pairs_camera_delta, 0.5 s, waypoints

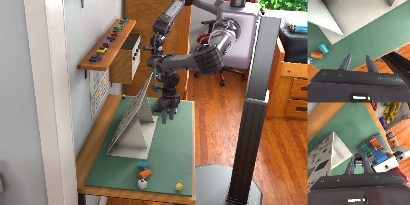R 12 -143 1937, -4 89 45, 61 -33 72, 24. L 66 79 1627, -4 89 45, 66 -32 68, 44. Base. Camera 954, 4 -89 -45

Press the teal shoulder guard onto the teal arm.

R: position x=+30 y=+27 z=-7 rotation rx=+1.1 ry=-24.9 rz=-12.7 grip=-6 | L: position x=-49 y=+97 z=-92 rotation rx=+0.7 ry=-15.9 rz=-7.7 | base forward=+0 left=+0 turn_left=+0.0
